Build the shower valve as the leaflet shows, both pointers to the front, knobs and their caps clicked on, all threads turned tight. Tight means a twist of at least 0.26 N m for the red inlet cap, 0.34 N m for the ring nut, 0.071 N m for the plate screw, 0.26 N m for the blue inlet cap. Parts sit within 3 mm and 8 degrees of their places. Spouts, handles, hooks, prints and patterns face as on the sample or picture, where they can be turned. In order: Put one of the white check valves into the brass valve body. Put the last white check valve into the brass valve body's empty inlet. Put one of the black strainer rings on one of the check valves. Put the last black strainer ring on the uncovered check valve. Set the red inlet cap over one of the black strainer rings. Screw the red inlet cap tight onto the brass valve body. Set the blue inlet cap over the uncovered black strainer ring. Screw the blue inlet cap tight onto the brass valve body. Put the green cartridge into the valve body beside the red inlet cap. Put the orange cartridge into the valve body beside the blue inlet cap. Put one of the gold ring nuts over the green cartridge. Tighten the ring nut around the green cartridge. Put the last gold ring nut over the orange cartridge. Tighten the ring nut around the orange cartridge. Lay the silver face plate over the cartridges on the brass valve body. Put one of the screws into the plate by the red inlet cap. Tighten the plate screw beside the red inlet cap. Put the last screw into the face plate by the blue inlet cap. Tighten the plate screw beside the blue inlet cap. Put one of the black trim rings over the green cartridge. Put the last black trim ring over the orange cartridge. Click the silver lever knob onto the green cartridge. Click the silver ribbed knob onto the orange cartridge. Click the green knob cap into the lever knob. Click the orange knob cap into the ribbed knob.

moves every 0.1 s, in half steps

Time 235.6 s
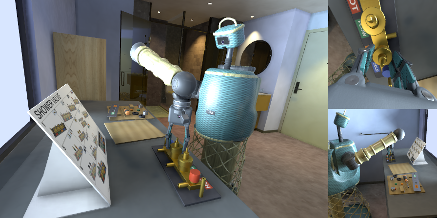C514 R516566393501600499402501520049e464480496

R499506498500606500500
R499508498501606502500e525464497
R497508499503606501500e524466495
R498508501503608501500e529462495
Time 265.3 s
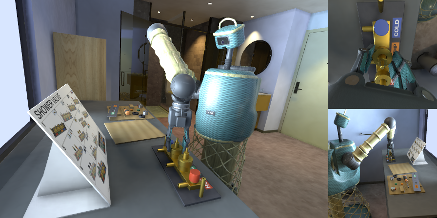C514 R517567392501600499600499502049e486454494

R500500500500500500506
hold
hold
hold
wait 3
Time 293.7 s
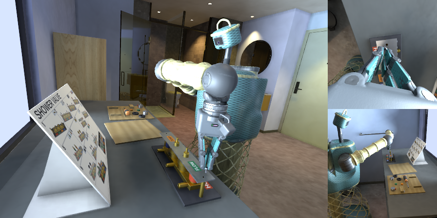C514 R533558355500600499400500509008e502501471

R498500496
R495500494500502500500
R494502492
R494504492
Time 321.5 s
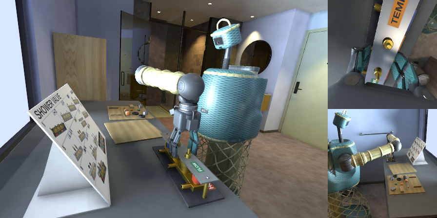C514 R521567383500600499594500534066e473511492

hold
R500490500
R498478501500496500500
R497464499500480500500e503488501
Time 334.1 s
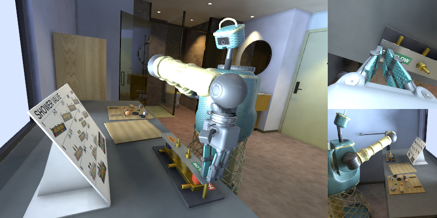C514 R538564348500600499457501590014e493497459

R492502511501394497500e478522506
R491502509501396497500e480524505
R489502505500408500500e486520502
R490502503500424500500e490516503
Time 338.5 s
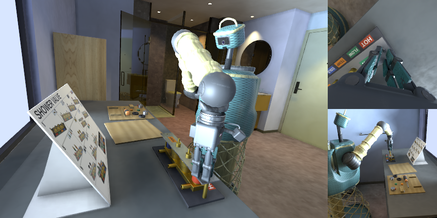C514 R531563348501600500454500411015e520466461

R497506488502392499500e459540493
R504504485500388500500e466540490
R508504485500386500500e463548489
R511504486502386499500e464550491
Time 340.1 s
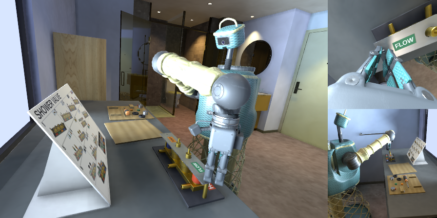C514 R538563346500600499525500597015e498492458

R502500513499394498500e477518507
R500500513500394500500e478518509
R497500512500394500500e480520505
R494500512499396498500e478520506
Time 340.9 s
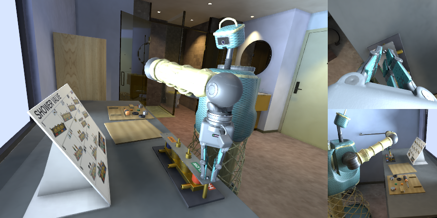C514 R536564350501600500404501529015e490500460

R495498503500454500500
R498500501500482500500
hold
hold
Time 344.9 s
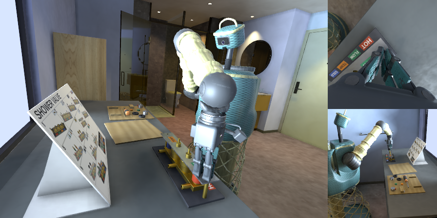C514 R532563349501600499440500420007e523464461

hold
R499506503500530500500
R498508505502556499500
R497510504502542499500e513496498
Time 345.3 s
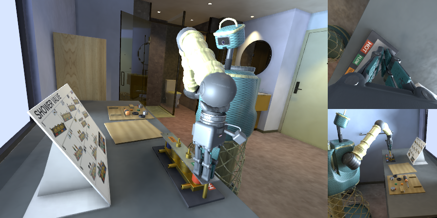C514 R533563349501600499423500436007e526463461

Re499502498
hold
hold
R499502498500500500500
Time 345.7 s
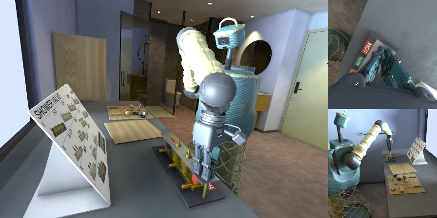C514 R533563349501600499422501438007e526462461

hold
hold
hold
R500500500
hold
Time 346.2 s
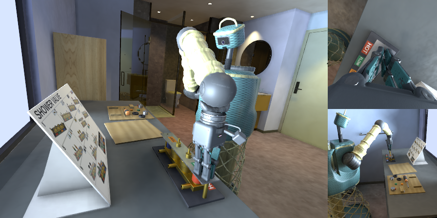C514 R533563349501600499422501438007e526462461

hold
hold
R500500500500500500510
R500500500500500500507
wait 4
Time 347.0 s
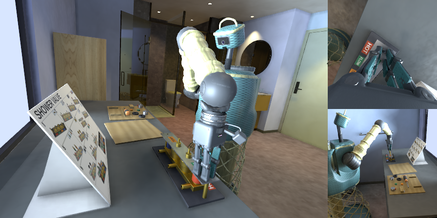C514 R533563349501600499422500438014e526462461

hold
hold
R497506499500500500486
R496510500498504501500
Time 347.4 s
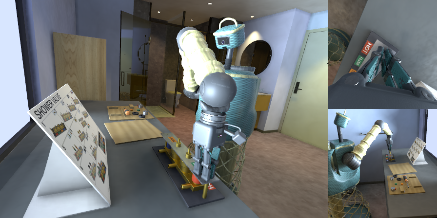C514 R533563349501600499421500438008e526462461

R496510502498516501500
R498510501500530500500
R499510503502540499500
R499510503500540500500
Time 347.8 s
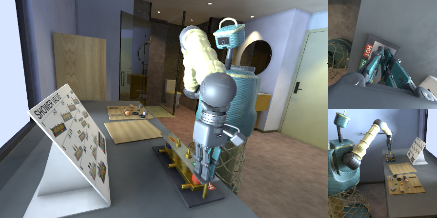C514 R533563350502600499412501453007e529461461

R498510501501526502500
hold
hold
R498506501500520500500e504500498
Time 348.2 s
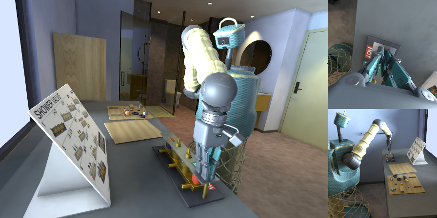C514 R534563350501600498407501463007e531460461

R500502500501534502500e503500501
R500502500501526502500
hold
hold
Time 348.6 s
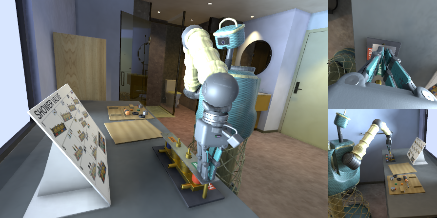C514 R535563350501600499402501478007e532460462

R500500500500500500500
hold
hold
hold
R500500500500500500510
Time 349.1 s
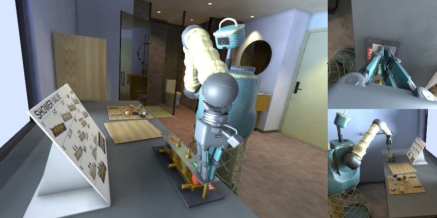C514 R535563350501600499402501478007e532460462

R500500500500500500507
hold
hold
hold
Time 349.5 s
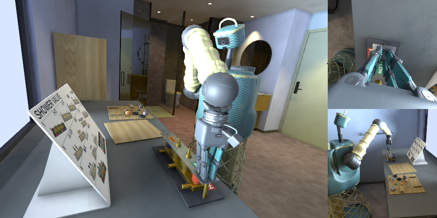C514 R535563350501600499402501478014e532460462

R497498499
R497496499500502500500
R498496501
R500496500
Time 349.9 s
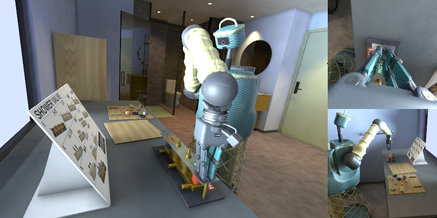C514 R534562350501600499402501479014e532459462

hold
hold
R499482503500496500500
R498462505500490500500
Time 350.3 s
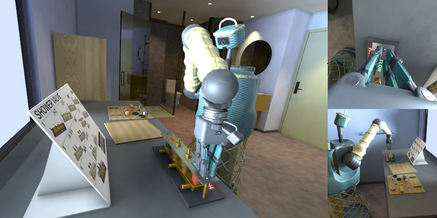C514 R534561350501600499403501478014e532459462

R492442515500486500500
R483436533500484500500e479458539
R466444563500472500500e456444561
R451460591500460500500e438440579
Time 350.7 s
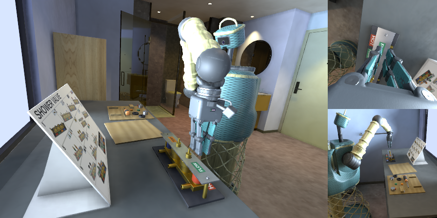C514 R528547361501600498409500459014e527449471

R442482606500456500500e427446589
R440504611502454499500e422456587
R440516611502454499500e419466586
R439520614502454499500e420476588
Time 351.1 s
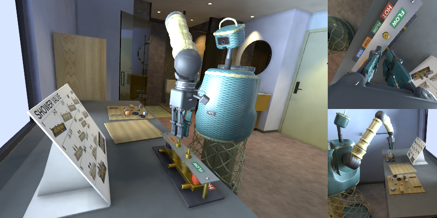C514 R515548385501600498428499431014e510439491

R440520616502454499500e421484589
R439518614502454499500e420488592
R440518611502454499500e423494593
R439520612502454499500e425502597
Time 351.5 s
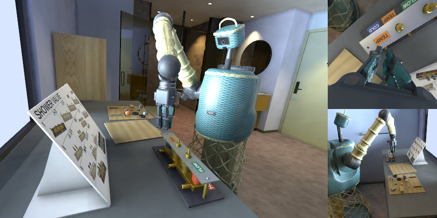C514 R502552410501600498457499410014e493436511

R439520612501456502500e428508599
R439520612501456502500e430512603
R441520613502454499500e431518605
R441522613502454499509e434524607
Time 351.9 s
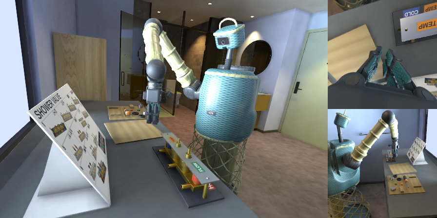C514 R490556431501600498485498401014e477438535

R442524606503454501500e441530602
R450526593503454501500e446536595
R460530573503454501500e453536576
R469532555501456502500e462536554
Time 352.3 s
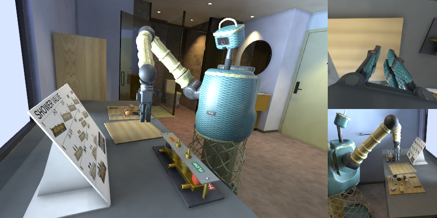C514 R478563453501600498524498403024e464446556

R481528534501464502500
R491524518502472499500
R498514505502484499500
hold
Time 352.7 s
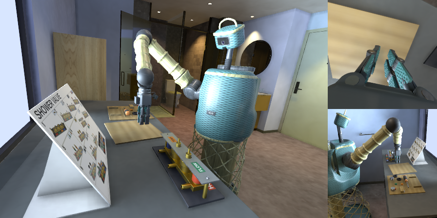C514 R477568457501600499541498409023e460451560

hold
hold
B500500499
B500500489
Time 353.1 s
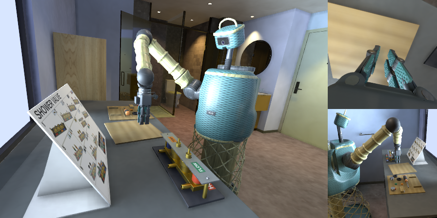C514 R476568457501600499541499409023e460451560

B500500472
R499498503 B500500456
R497498504 B500500445
R499500503 B500500443
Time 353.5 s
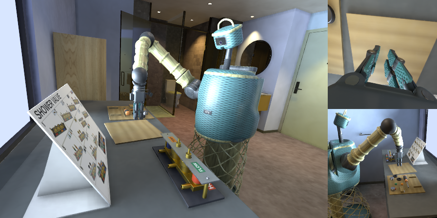C514 R467567474501600499529499404023e463451579

B500500449
B500500462
B500500480
R500500496
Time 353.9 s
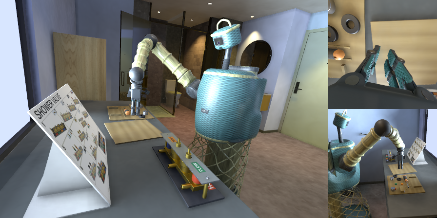C514 R460568492501600498518498402023e468451597

R502500495
hold
hold
hold
hold
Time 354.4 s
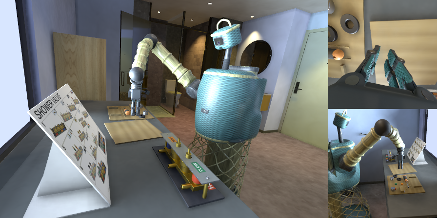C514 R460568492501600499518499402023e468451596

R497492512500484500500
R492486529500464500500
R486486549500450500500e493532572
R481490567500438500500e493546595
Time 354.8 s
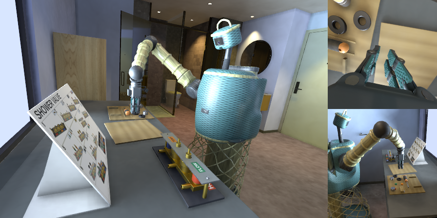C514 R458566496501600499536499407023e467454605

R476494587500434500500e496558615
R472494603500434500500e505568629
R469498611500434500500e513578633
R469498611501434502500e521586630
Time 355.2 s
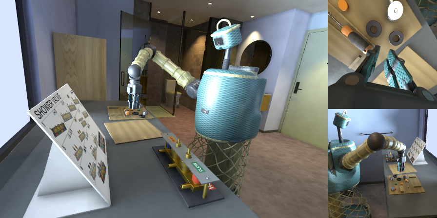C514 R453564516501600498576498435023e468470633

R469498611501434502500e525596626
R470498608501436502500e530606617
R472500603503440501500e530612603
R473500595503444501500
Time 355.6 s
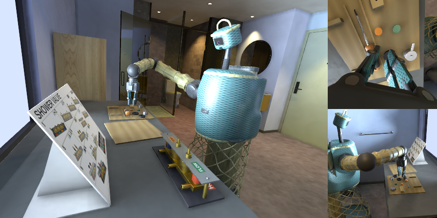C514 R446564541501600497598499479023e474494660

R473498586503448501500
R478498578503454501500
R479498570503458501500
R479500570503456501500
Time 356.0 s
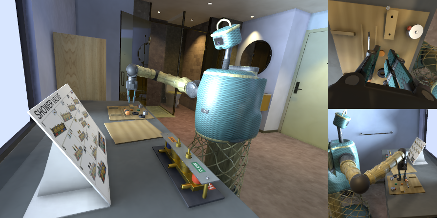C514 R440565561501600498598500521023e480523674

R477504580503448501500e525638524
R477510585503440501500e536608525
R477512582503430501500e542576526
R483516566503432501500e539540526
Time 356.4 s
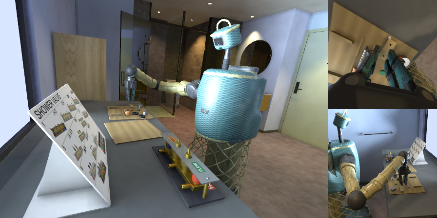C514 R435567578501600497580501560023e487548679

R489522537503446501500e527508520
R494518516501460502500e517496512
R500510504501476502500e506498504
hold
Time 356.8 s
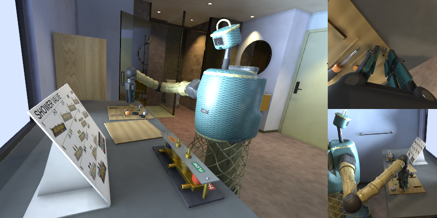C514 R434571584501600498557501582023e491550682

hold
hold
R503508501
R506518504
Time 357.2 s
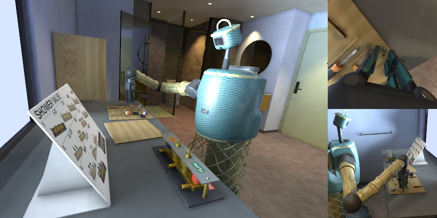C514 R434571584501600498557501582023e492550683

R505524502
R503524501502500499500
R502518499
R501508497
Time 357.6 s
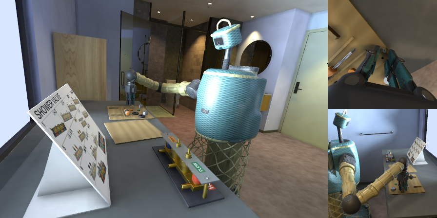C514 R434576584501600499557500582023e493552683

hold
hold
R501504497500500500490
R501504497500500500490
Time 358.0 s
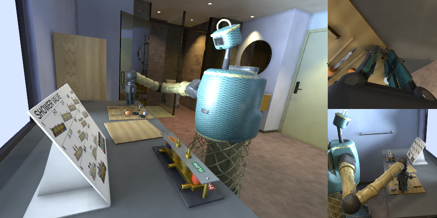C514 R434576584501600499557500582019e493552683

R500504500500500500486
hold
hold
hold
